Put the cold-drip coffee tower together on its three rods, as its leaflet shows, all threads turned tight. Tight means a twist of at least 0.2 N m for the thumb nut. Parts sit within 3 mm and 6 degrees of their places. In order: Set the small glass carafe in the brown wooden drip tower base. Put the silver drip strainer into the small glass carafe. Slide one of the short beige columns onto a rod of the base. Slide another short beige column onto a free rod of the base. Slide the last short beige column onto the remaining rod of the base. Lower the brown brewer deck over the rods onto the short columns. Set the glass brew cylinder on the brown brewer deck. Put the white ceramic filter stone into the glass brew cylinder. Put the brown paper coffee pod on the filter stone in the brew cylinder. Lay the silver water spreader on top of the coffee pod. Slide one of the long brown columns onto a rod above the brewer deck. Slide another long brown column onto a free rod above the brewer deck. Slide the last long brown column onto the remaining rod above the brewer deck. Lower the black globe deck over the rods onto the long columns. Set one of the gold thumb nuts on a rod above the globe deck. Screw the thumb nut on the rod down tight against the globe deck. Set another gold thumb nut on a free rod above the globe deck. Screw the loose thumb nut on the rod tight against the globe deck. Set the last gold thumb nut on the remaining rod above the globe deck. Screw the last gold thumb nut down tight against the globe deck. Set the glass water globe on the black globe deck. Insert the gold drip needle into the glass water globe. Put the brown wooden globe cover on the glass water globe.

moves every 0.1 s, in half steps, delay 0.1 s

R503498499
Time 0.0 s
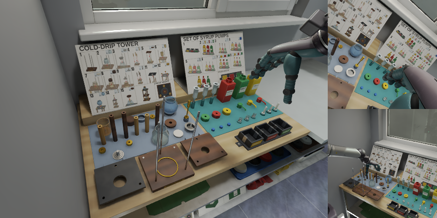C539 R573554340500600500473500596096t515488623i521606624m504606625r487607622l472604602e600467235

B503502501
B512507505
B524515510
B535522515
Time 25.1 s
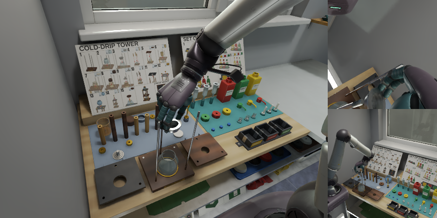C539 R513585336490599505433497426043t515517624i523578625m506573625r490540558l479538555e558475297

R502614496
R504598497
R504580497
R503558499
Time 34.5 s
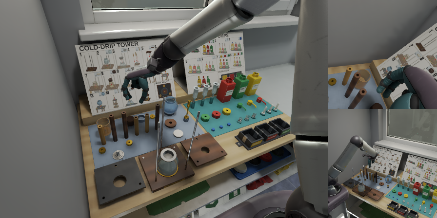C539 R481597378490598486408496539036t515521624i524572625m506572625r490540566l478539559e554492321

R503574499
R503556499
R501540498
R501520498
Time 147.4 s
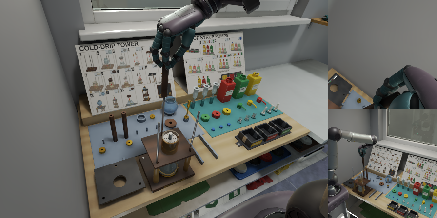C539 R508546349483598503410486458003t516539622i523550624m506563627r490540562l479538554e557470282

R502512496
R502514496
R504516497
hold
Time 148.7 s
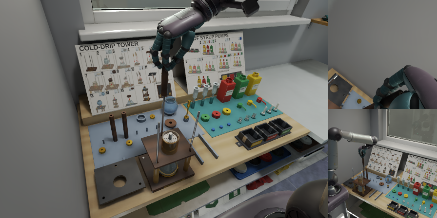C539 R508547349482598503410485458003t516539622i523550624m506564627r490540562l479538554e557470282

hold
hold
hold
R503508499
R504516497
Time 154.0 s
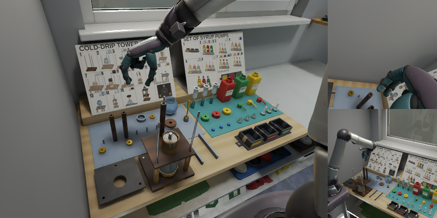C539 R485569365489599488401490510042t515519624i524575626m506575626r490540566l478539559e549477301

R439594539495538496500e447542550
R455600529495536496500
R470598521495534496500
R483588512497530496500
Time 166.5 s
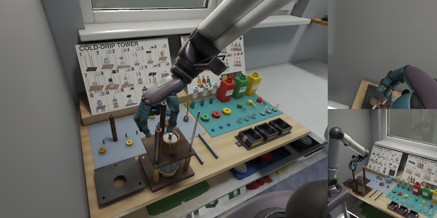C539 R504576322502596473404495474041t515519624i524575626m506575626r490540566l479539559e551471285

R463448540506500501500
R442498561508500502500
R430540575510500503500
R428556576512500503500
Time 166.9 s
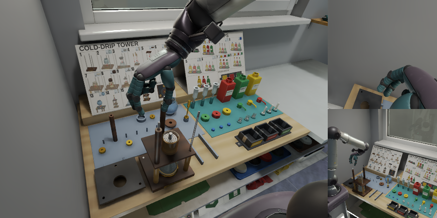C539 R498565328502597476404496474042t515518624i524575626m506575626r490540566l479539559e551470283

R429562572514502503500
R431566569514502503500
R433570570513502504500
R433570570513500504500
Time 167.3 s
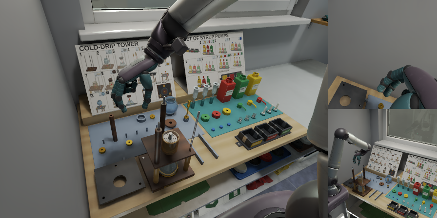C539 R485576342501599483403496474042t515518624i524575626m506575626r490540566l479539559e545476298

R434570572513500504500e453554569
R433568570514502503500
R437566565514502503500
R443562559514502503500
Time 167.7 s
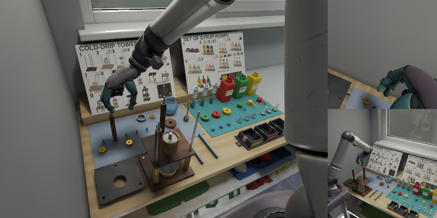C539 R473589356499600490403497474042t515518624i524575626m506575626r490540566l479539559e537486311

R453552551512500503500
R461542543510500503500
R472530531
R481520520505500503500
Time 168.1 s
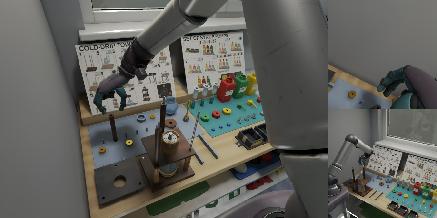C539 R463599366498600497403497474042t515518624i524575626m506575626r490540566l479539559e531496320

R490510511
hold
hold
hold
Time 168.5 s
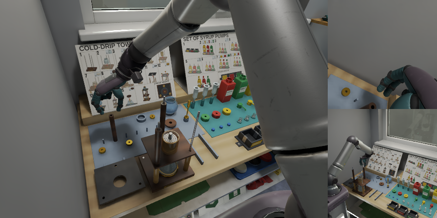C539 R460602369497600499403497474042t515518624i524575626m506575626r490540566l479539559e529499322

R503512499t500506500i500495500m500494500
R503528499
R503544499i500495500m500494500
R503550499t500504500i500494500m500494500
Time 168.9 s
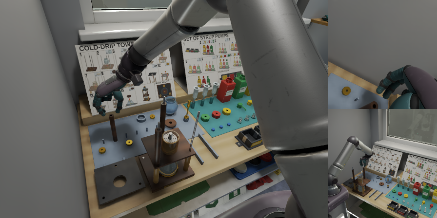C539 R460604369497600500403497474034t515522624i524572626m506571626r490540566l479539559e529500323

R503550499500502500500t500504500i500495500m500494500
R503546499i500494500m500494500
R503536499t500504500i500494500m500494500
R503526499t499504500i500494500m500494500
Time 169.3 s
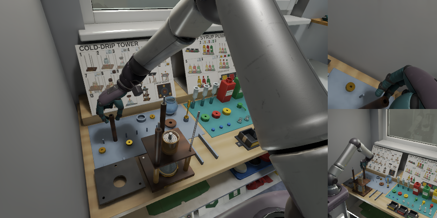C539 R460614369497600499403497475021t516527624i524564626m506563626r490540566l479539559e528505326

R503514499t499504500i500494500m500494500
Rt500504500i500494500m500494499
Rt500505500i500494500m500494499
Rt501504499i500498499m500498499
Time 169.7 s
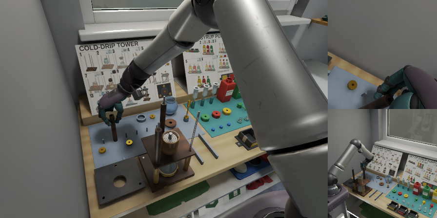C539 R460616369497600499403497475011t515530625i524558626m506556626r490540566l479539559e528507328

Rt501511497i499495498m500497498r500500498l500500498
Rt502517494i498493496m500494496r500500497l501500497
Rt502517494i498491496
Rr500500498l502499498
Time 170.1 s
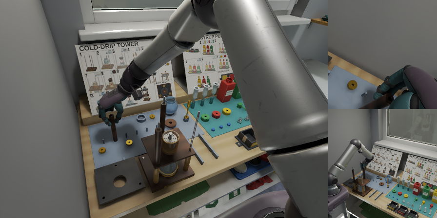C539 R460616369497600499403497475008t515533624i524558626m506555625r490540564l479539557e528507328

Rt501515495l501499498
hold
hold
Rm499493497
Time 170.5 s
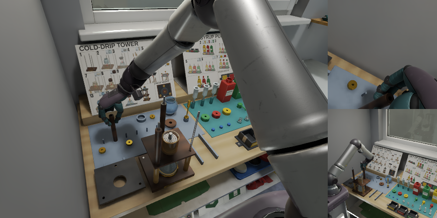C539 R460616369497600499403497475008t515533624i524557625m506556625r490540562l479538555e528507328

hold
hold
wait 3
R503478499
R503454499e496476480
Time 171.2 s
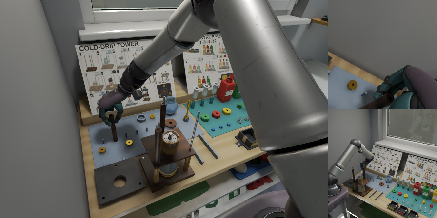C539 R460616369497600499403497475008t514534624i524557625m505555625r490540562l479538555e528507328

R503424499
R504402497500498500500
R507386495500496500500
R515378492500496500500
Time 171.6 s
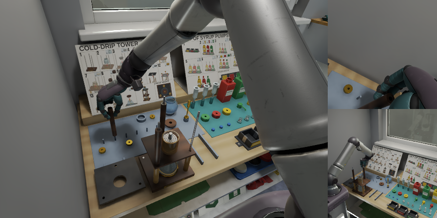C539 R460605369497600500403497475008t514534624i524557625m505555625r490540562l479538555e528500323

R526378488500494500500
R536380484
R546384478498494499500
R555388473498494499500e535446441
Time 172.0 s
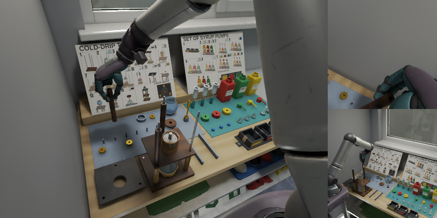C539 R464584367497600500404497472008t514534624i524557625m505555625r490540562l479538555e533490315

R564396469e536448440
R572400466500494500500e539450437
R579408461
R584412459500494500500
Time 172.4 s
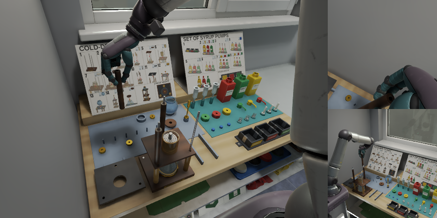C539 R474565362497600499405497469008t514534624i524557625m505555625r490540562l479538555e540480303

R588420456
R592424456498494499500
R596430453498494499500
R599434452498494499500
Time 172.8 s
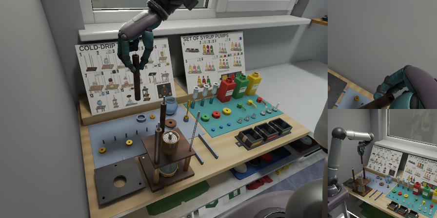C539 R489550355497600500406497466008t514534624i524557625m505555625r490540562l479538555e548473291

R601440451500494500500
R602444450500494500500
R604450450498494499500
R607458449498494499500
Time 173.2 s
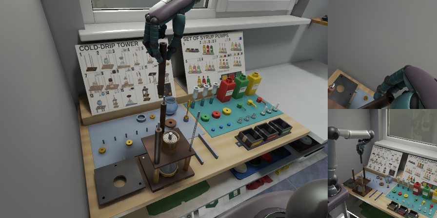C539 R507539346497600500407497463008t514534624i524557625m505555625r490540562l479538555e554468277

R604476450
R596496453500496500500
R572524466498496499500
R546542478498496499500
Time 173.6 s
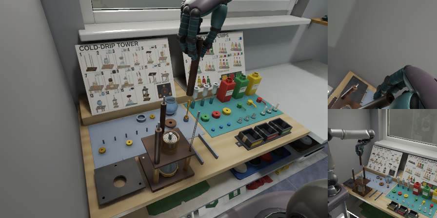C539 R524534337497600499408497460008t514534624i524557625m505555625r490540562l479538555e556467266

R522546491
R511536496
R504520497
hold
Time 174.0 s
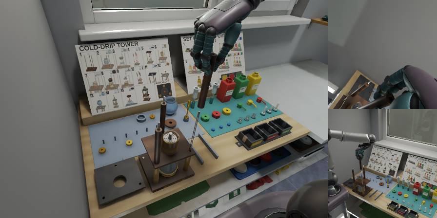C539 R530541334497600499409497459008t514534624i524557625m505555625r490540562l479538555e556467266

R501502498
hold
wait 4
R502500501
hold
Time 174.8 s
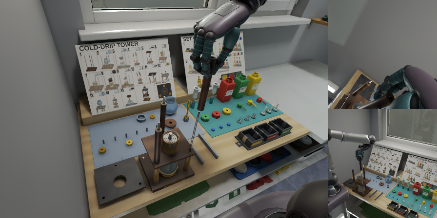C539 R530543334497600499409497459008t514534624i524557625m505555625r490540562l479538555e556467266

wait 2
R501498498
R501500498
R501504498
R498510499
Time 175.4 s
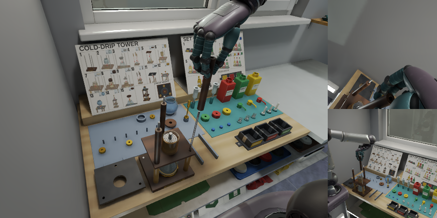C539 R530543335497600499409497459008t514534624i524557625m505555625r490540562l479538555e556467266

R500514500
R501516498
R501516498
R501514498
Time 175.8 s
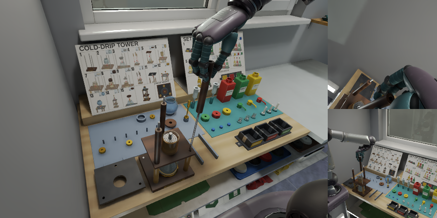C539 R530545335497600498409497459008t514534624i524557625m505555625r490540562l479538555e556467267

hold
hold
R503500499
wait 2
R503512499498500499500
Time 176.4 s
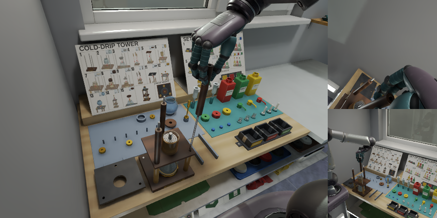C539 R530547335497600499409497459008t514534624i524557625m505555625r490540562l479538555e556467268

R503528499495500497500
R502550501486498493500
R499566502477498489500
R497580505469498487500
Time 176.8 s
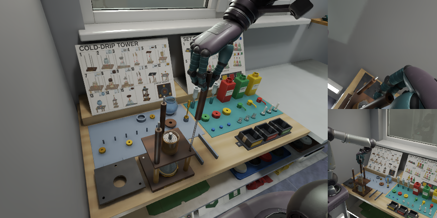C539 R530553335500600493409497458008t514534624i524557625m505555625r490540562l479538555e556467271

R497590505463500484500
R499596506464500483500
R500596504469500485500l500500499
R500588500480498490500i498493497
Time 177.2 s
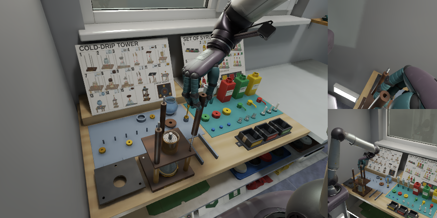C539 R530569335509596472409497459008t514533624i525558625m505555625r490540562l479538555e555472289

R501578498
R502564496
R504552497m500495497
R501538498
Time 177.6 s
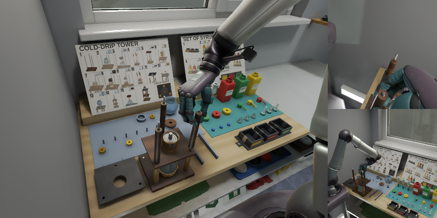C539 R530582335512593466409496458009t514534624i525558625m505556625r490540562l479538554e554477302

R501526498
R501514498
hold
hold
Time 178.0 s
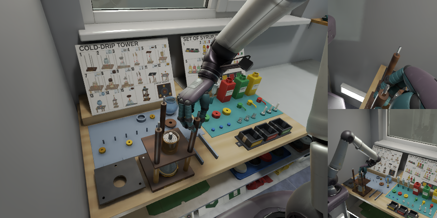C539 R530587335512593466409496458008t514534623i525559625m505557625r490540562l479538554e553479305

hold
Rt502512497i498493498m500495498
R501498498t501505499i499497499m500498499
Rt500499500i500501500m500501500
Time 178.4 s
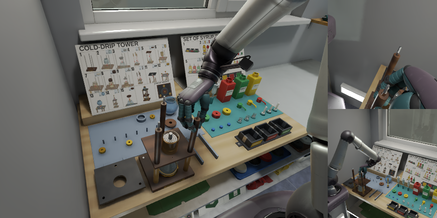C539 R530587335512593466409496458009t514534624i525559626m505557625r490540562l479538554e553479305

Rt500497500i500503500m500503500
Rt500495500i500504500m500505500
Rt501493500i500507500m500509500r500500502l500500501
Rt501496500i499505499m501507500l500500502
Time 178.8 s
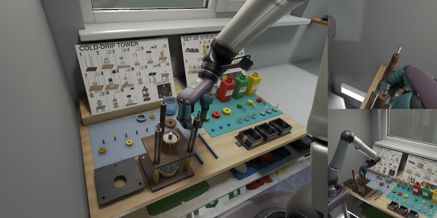C539 R530587335512593466409497458015t514531624i525562626m505560625r490540562l479538554e553479305

Ri499503499r500500502l500501504
R503496499t501495500i499505500m501506500r500500502
R503478499t500483501i500517501m501517501r500500502l500501503
R503454499t500482500i500518500m501518500
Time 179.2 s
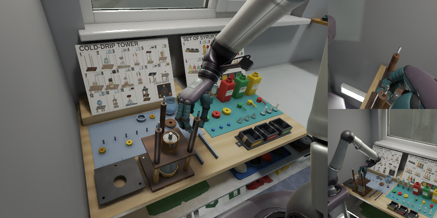C539 R530586335512593466409496458030t515524624i524570625m506570625r490540565l478539558e553479305

R501424498t500487500i500513500e496476454
R497402496
R486392493502502501500l501500500
R469398487504502502500
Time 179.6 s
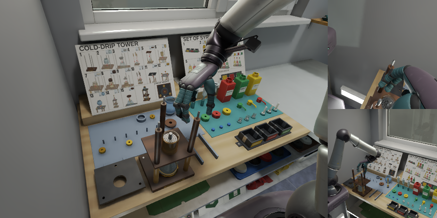C539 R530573335512594467409497458062t515508624i524586626m506586625r490540566l478539559e553476298

R435432478505500503500
R404470469505500503500
R384504464
R381520462504502502500
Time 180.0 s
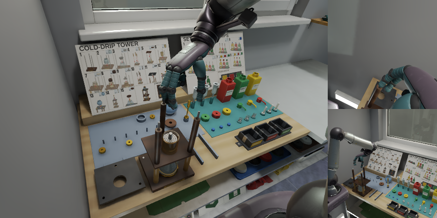C539 R517562332511595470409497458063t515508624i524586626m506586625r490540566l479539559e552472288

R381528460505500503500
R383532461507502503500
R387540463
R390548465505502504500
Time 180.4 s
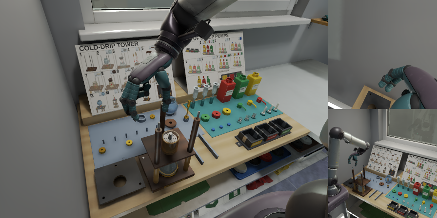C539 R495567325510596472409498459063t515508624i524586626m506586625r490540566l479539559e548472288

R396562467506500505500
R406574470
R417588473507500503500
R427598476507502503500e445536549
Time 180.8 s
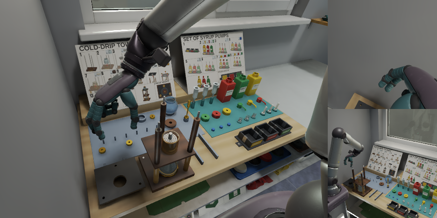C539 R477579320508596475409497459063t515508624i524586626m506586625r490540566l479539559e542475294

R443608481507502503500e445542553
R455614483507502503500e447550559
R468622489e453558566
R478622491506500505500e458566569
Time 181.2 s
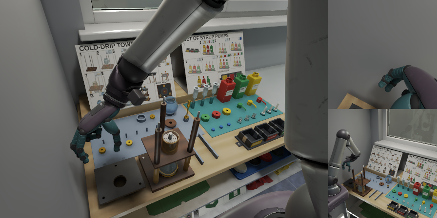C539 R466598317507597478409498459063t515508624i524586626m506586625r490540566l479539559e532482303

R489620495e465568568
R497612496507500503500
R501598498505502503500
R501580498
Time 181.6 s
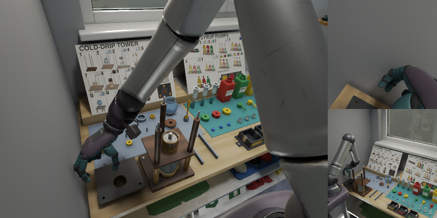C539 R463620316505598481409497459063t515508624i524586626m506586625r490540566l479539559e525494315

R503558499504500502500
R504540497
R504520497
hold
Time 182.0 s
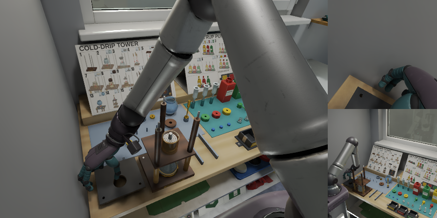C539 R463630316505598483409497459063t515508624i524586626m506586625r490540566l479539559e523503322

hold
hold
R503516499
R502532501
R502538501
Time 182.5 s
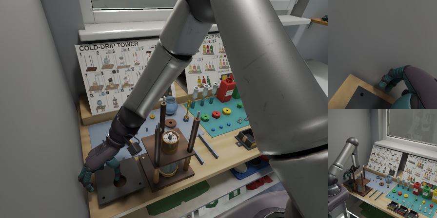C539 R463631316505598483409497459063t515508624i524586626m506586625r490540566l479539559e523504323

R502532501
R503518499
hold
R501500498
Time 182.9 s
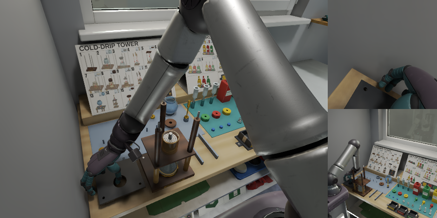C539 R463637316505598483409497459063t515508624i524586626m506586625r490540566l479539559e522509327

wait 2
Rt500506500i500496500m500495500
R503498499
Rt500505500i500495500m500495500
Rt500504500i500495500m500495500
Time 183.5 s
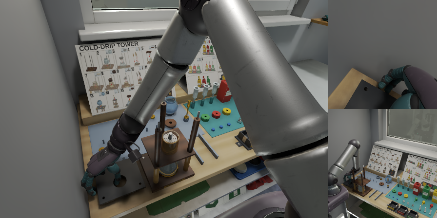C539 R463638316505598483409497459055t515512624i524583626m506582625r490540566l479539559e522510327

R503498499500502500500t500504500i500495500m500495500
Rt500504500i500495500m500495500
Rt500499500i500495500m500501500
Rt501511499i499495499m500495499r500500499l500500499
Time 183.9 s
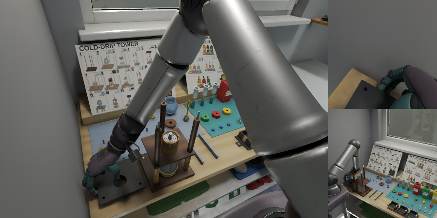C539 R463638316505598483408497460049t515515624i524578626m506578625r490540566l479539559e522509327

Rt502524495i499490498m499489497r500500497l500500497
Rt503535491i498485497m499485496
Rt503533491r500500497l501501497
Rt503533491i499483497m500483495r500500497
Rl501501498
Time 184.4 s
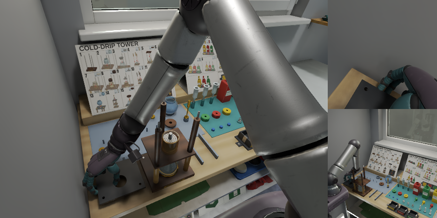C539 R463638316505598483408497460045t515517624i523577625m506577625r490540563l479539556e522509327

Ri499482496r500500497l500500498
hold
Rr500501497l500500498
Rl501498501
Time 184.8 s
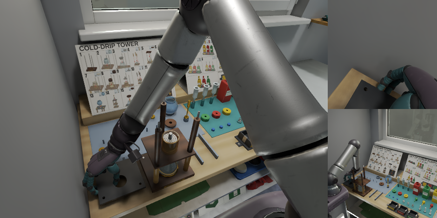C539 R463638316505598483408497460045t515517624i524576625m507577625r490540560l479540554e522509327

hold
hold
hold
Rl501500500
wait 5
R503476499
R503452499e504460473
R503416499e509434453
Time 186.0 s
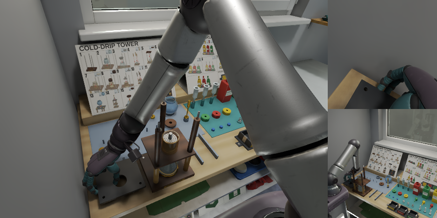C539 R463637316505598483408498460045t515517624i524576625m507576625r490541558l480538554e523509327

R501392498e514418438
R502374501e522412426
R503368499e528414420
R503364499e533420418
